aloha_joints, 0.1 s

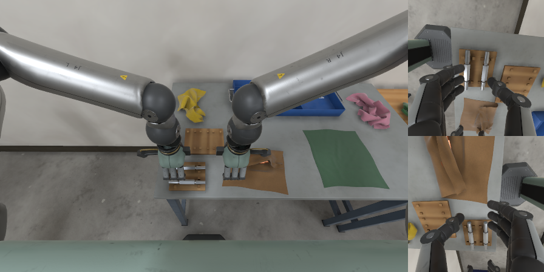R joints 111 22 -120 129 -63 -3 13, 390 -92 123, 8 -1 -100, -100 -1 -8, 44, tips 0 -32 145, 23 30 146, 0 30 147, -23 30 147. L joints 103 25 -112 129 -71 -5 12, 390 94 120, 7 0 -100, 100 1 7, 43, tips 0 31 145, 23 -30 147, 0 -30 147, -23 -30 147. Torso joints 811. Base. Head 0 54. Camera 128 2 667, 58 0 -81, 0 -100 0
[1.791, 0.438, -1.946, 2.245, -1.242, -0.092, 0.203, 0.34, 0.000, 0.031, 0.145, 0.023, -0.030, 0.147, 0.000, -0.030, 0.147, -0.023, -0.030, 0.147, 1.929, 0.376, -2.094, 2.258, -1.091, -0.053, 0.220, 0.35, 0.000, -0.032, 0.145, 0.023, 0.030, 0.146, 0.000, 0.030, 0.147, -0.023, 0.030, 0.147, 0.811, 0.000, 0.000, 0.000, -0.001, 0.949]

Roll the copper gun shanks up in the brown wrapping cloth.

[1.791, 0.438, -1.946, 2.244, -1.241, -0.092, 0.202, 0.34, 0.000, 0.031, 0.145, 0.023, -0.030, 0.147, 0.000, -0.030, 0.147, -0.023, -0.030, 0.147, 1.928, 0.378, -2.096, 2.255, -1.091, -0.054, 0.214, 0.35, 0.000, -0.032, 0.145, 0.023, 0.030, 0.146, 0.000, 0.030, 0.147, -0.023, 0.030, 0.146, 0.811, 0.000, 0.000, 0.000, -0.003, 0.949]
